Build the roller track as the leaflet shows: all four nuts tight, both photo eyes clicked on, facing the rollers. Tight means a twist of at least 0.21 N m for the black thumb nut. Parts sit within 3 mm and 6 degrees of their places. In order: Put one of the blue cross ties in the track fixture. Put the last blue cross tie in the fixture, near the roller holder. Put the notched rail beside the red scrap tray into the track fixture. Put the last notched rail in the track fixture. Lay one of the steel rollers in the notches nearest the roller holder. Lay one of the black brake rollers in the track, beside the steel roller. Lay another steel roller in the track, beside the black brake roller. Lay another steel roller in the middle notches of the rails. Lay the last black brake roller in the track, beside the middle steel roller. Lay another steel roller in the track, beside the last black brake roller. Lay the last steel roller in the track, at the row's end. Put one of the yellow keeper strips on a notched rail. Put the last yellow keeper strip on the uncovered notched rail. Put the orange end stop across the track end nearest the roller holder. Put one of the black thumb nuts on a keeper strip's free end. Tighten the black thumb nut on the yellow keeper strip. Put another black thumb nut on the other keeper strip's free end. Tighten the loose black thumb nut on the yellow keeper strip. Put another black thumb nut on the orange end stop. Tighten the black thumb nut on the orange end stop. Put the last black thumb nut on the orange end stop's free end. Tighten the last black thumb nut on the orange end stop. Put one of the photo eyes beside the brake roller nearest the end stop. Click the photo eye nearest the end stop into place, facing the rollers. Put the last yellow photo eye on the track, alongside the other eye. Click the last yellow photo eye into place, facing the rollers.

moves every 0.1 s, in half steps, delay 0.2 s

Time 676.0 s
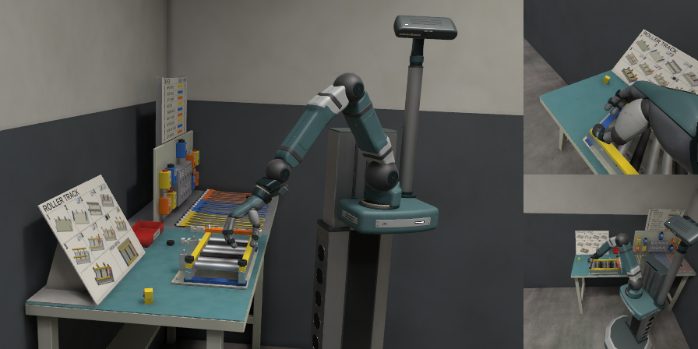C511 R492625623506596472402500478038t515520624i524573626m506573625e569515682

B494500492
B484500479
B472501462
R498498506 B462502448
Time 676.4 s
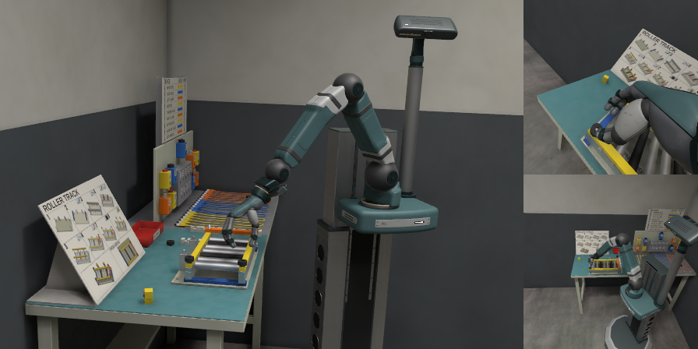C511 R491626625506596473402500479038t515520624i524573626m506573625e569515683

B453503436
R499500502 B447503430
B443504425
B442504423
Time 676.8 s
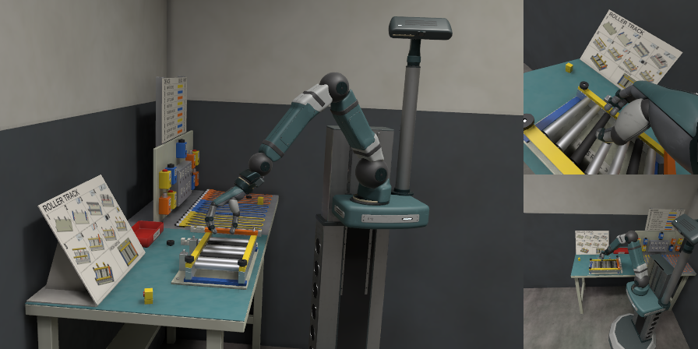C511 R473626660501596472400500495038t515520624i524573626m506573625e561515702

B444504425
R502498501 B449503433
B457503443
B466502454
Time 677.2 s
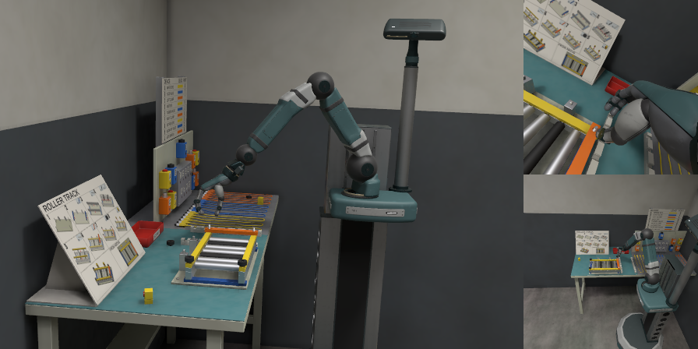C511 R459626712495596472401500516038t515520624i524573626m506573625e553515734

R500500497 B477501469
B488501486
R501500496
hold
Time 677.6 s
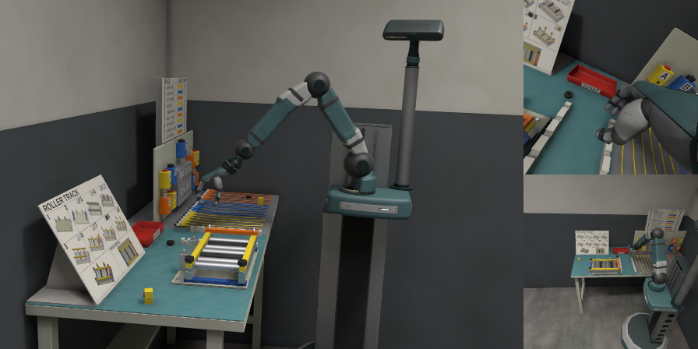C511 R456625741492596473404500527038t515520624i524573626m506573625e552515755

R500500500
hold
hold
hold
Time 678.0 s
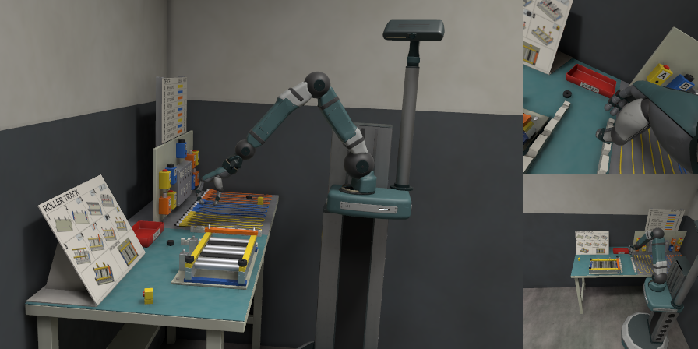C511 R456625741492596473404500527038t515520624i524573626m506573625e552515756

R487500487 B500500500
R471500472497498500500
R447500448496496502500
R430500431496494502500
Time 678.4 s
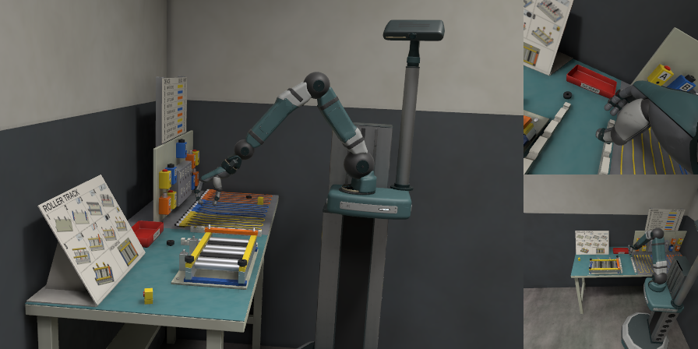C511 R454625740492596472404500527038t515520624i524573626m506573625e552515756

R420502421494494501500
R418502419493496502500
R420504421493496502500
R426510426493496502500
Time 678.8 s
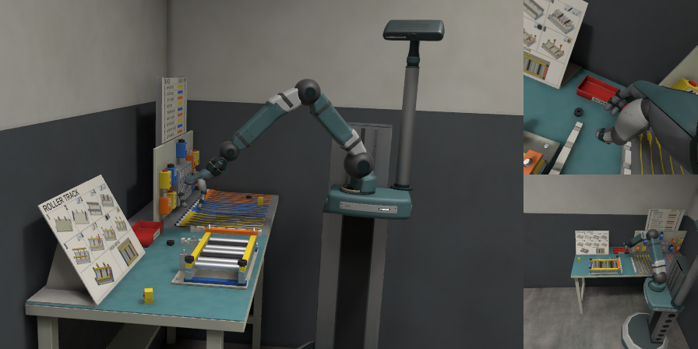C511 R440626726493595469403501523038t515520624i524573626m506573625e543522751

R444536445
R466562465
R487568484498500503500
R497554495
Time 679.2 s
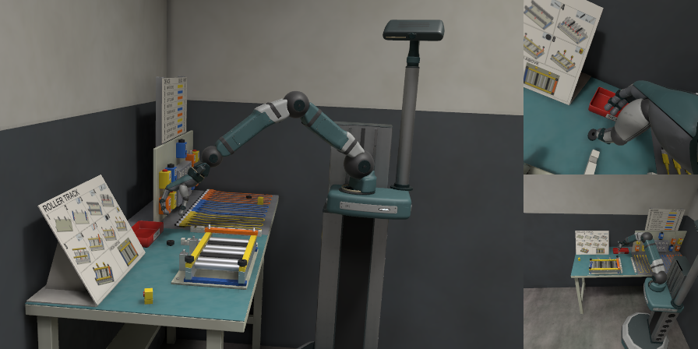C511 R427630713494594466402501521038t515520624i524573626m506573625e533533745

R500530500
hold
R500502500
hold
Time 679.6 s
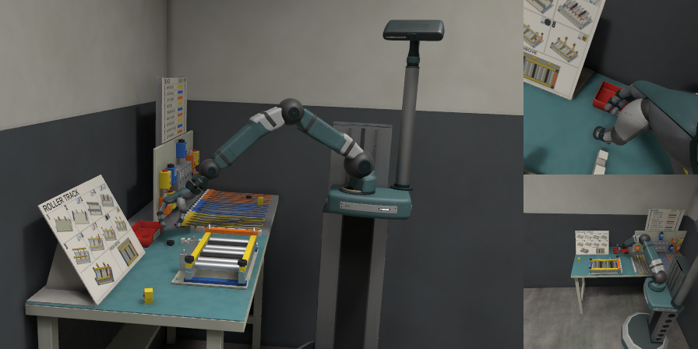C511 R426639711493593465402500521038t515520624i524573626m506573625e528540743

hold
R500530500
R500558500
R500570500
R500560500
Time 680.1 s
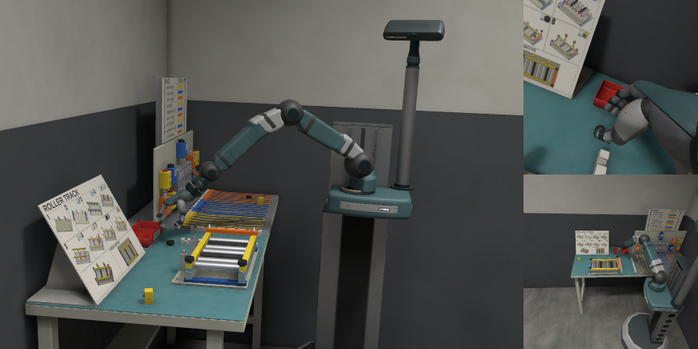C511 R426643711493593465402500521038t515520624i524573626m506573625e527541743

R501540498
R500522500
R500508500
hold
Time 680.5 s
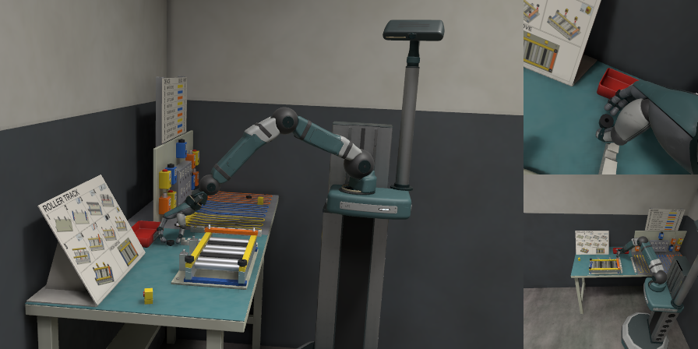C511 R426654711493593465402500521038t515520624i524573626m506573625e523548742

hold
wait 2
Rt501505500i500494500m500495500
hold
Rt500505500i500494500m500495500
